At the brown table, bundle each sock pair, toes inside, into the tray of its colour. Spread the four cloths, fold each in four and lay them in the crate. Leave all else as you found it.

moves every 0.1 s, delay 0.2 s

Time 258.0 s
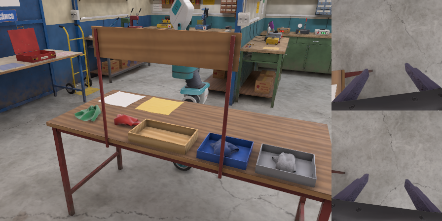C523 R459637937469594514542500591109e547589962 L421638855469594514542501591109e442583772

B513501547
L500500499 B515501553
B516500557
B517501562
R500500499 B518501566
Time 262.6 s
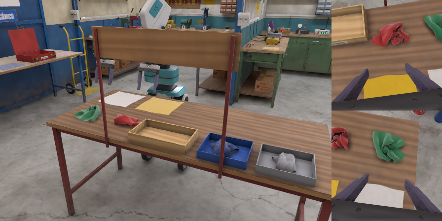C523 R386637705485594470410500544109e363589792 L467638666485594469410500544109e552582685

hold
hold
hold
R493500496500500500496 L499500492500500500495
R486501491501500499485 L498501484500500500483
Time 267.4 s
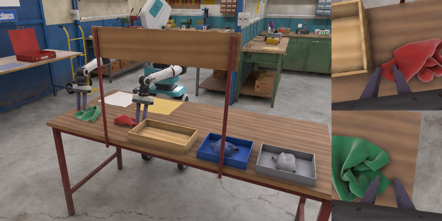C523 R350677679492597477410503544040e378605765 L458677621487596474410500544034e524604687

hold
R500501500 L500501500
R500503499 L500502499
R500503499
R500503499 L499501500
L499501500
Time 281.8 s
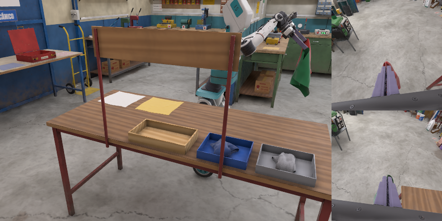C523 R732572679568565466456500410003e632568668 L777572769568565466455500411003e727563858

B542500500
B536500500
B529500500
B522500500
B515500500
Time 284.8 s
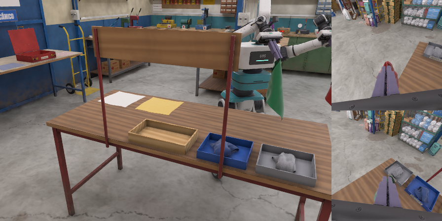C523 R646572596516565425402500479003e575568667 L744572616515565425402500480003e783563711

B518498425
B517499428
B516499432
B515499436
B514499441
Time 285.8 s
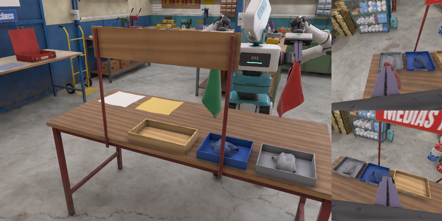C523 R568571609477565427405500531003e543568707 L663572578476565428405500532003e745563641

R501499500 L501499501 B506500476
B505500482
R502500499 L502500499 B503500488
hold
hold
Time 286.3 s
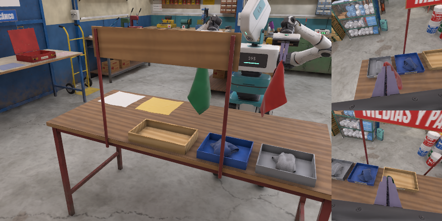C523 R553571617469565430409500541003e538568717 L644572576468565431409500542003e732563629

hold
hold
hold
hold
hold
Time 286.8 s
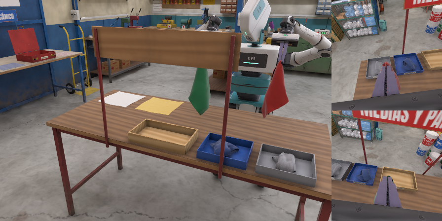C523 R552572618468565431409500542003e538568718 L643572576467565431410500543003e731563628

hold
hold
hold
hold
hold
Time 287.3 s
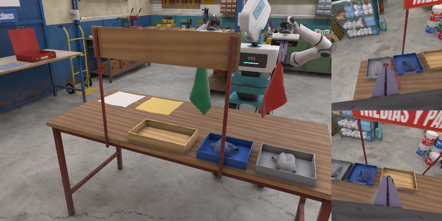C523 R552572618468565431409500542003e538568718 L643572576467565431410500543003e731563628

hold
hold
hold
hold
hold
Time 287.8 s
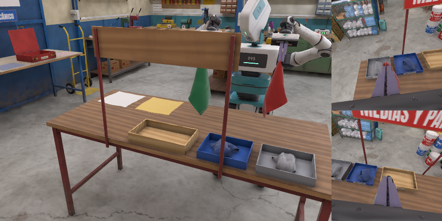C523 R552571618468565431409500542003e538568718 L643572576467565431410500543003e731563628

hold
hold
hold
hold
hold
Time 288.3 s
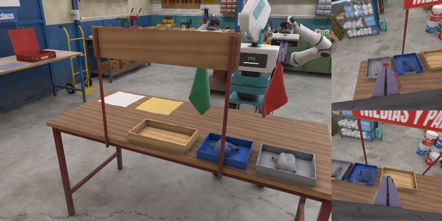C523 R552571618468565431409500542003e538568718 L643572576467565431410500543003e731563628

hold
hold
hold
hold
hold
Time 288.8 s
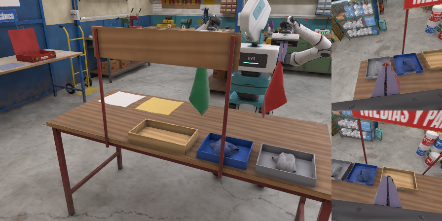C523 R552571618468565431409500542003e538568718 L643572576467565431410500543003e731563628

hold
hold
hold
hold
hold
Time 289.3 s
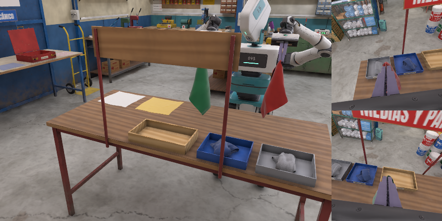C523 R552571618468565431409500542003e538568718 L643572576467565431410500543003e731563628

hold
hold
hold
hold
hold
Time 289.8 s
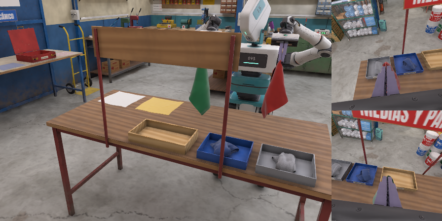C523 R552572618468565431409500542003e538568718 L643572576467565431410500543003e731563628

hold
hold
hold
hold
hold
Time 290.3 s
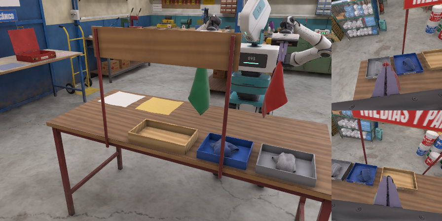C523 R552571618468565431409500542003e538568718 L643572576467565431410500543003e731563628

hold
hold
hold
hold
hold
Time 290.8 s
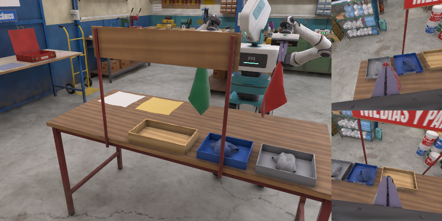C523 R552571618468565431409500542003e538568718 L643572576467565431410500543003e731563628

hold
hold
hold
hold
hold
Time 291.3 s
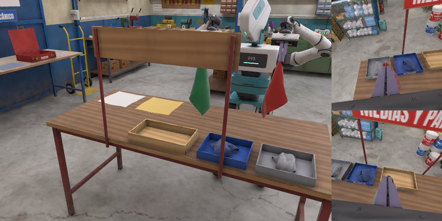C523 R552571618468565431409500542003e538568718 L643572576467565431410500543003e731563628

hold
hold
hold
hold
hold
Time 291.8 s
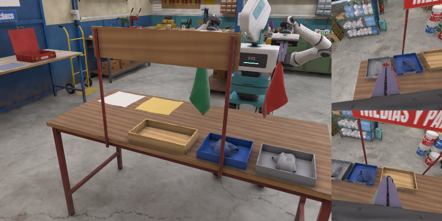C523 R552572618468565431409500542003e538568718 L643572576467565431410500543003e731563628

hold
hold
hold
hold
hold
hold
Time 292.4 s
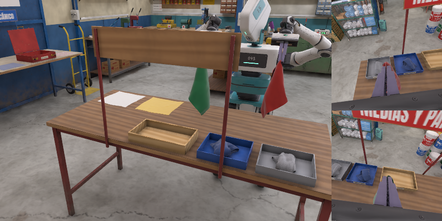C523 R552571618468565431409500542003e538568718 L643572576467565431410500543003e731563628

hold
hold
hold
hold
hold
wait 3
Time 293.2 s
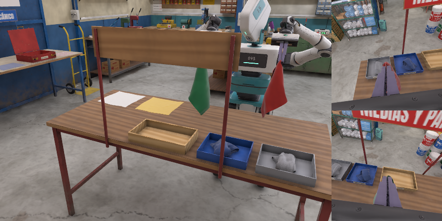C523 R552572618468565431409500542003e538568718 L643572576467565431410500543003e731563628

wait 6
R500500501 L505500502
R500500502 L511500503
R499499503 L518500505501500500500
R499499504 L524500507502499499500
R498499505 L529500508
R498499505500501500500 L532500509501500499500
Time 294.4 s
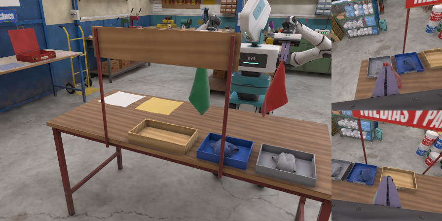C523 R552571619468565431409500542003e538568718 L647572577467565431410500543003e735564629

R498499506 L534501510502499499500
R497499507 L534501509502499499500
R495499507 L533501509502499499500
R495499507 L533501509502499499500
R496500507500501500500 L534501509502499499500e523506513
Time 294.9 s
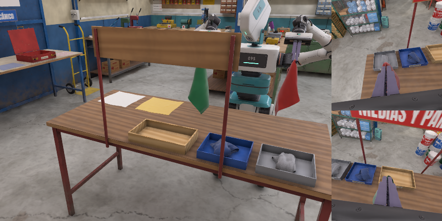C523 R551571622467564431410500543003e537569720 L665572582469567433409500542003e749568633

R496500507 L534501509502500499500e523506515
R495499507 L534501508502499499500
R495499507 L533501508502499499500
R494500507 L533501508502499499500
R494500507500501501500 L534501508502499499500
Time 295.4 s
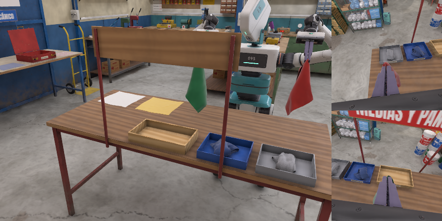C523 R548571626467564431410500544003e535570724 L684572586471569434409500540003e762572640

R495500508 L533501509503499499500
R494500508 L534503508503498499500
R493500508 L534504508503498498500
R493500509 L533504508503498498500
R492500509 L533506507503497499500
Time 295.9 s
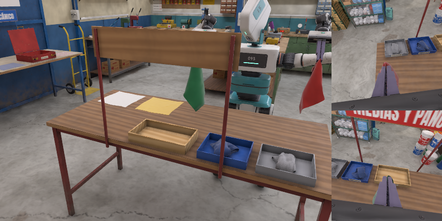C523 R545570630466564431410500544003e534571728 L703573591473573437408499539003e771579647

R491500509 L534507507503497499500
R491500510 L534508507503498499500
R491500510 L533509507503498499500
R491500509 L530509507502497498500
R492500508 L526507506502498499500
